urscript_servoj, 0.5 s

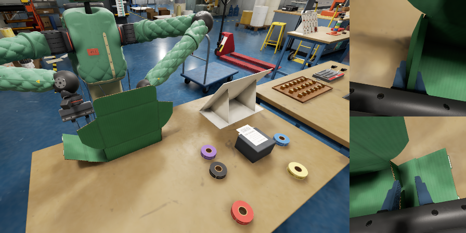R joints 100 51 -101 117 67 -71 70, 783 -196 125, 48 4 -88, 3 -100 -3, 30. L joints 108 34 -122 112 70 -60 86, 780 96 21, 39 0 -92, 1 -100 0, 9. Torso joints 560. Base. Camera 1384 -136 611, -68 39 -62, 49 87 1
servoj([1.7368, 0.8915, -1.7635, 2.0472, 1.1703, -1.2399, 1.2257]) # right
rq_move(186) # right
servoj([1.8807, 0.5850, -2.1377, 1.9560, 1.2187, -1.0414, 1.5037]) # left
rq_move(234) # left
set_torso([0.560])
set_base([0.000, 0.000, 0.0000])

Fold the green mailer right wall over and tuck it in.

servoj([1.7241, 1.0209, -1.7291, 1.8148, 1.7457, -1.3703, 0.7508]) # right
rq_move(207) # right
servoj([1.8766, 0.5860, -2.1426, 1.9612, 1.1863, -1.0375, 1.5245]) # left
rq_move(238) # left
set_base([0.000, 0.000, 0.0009])
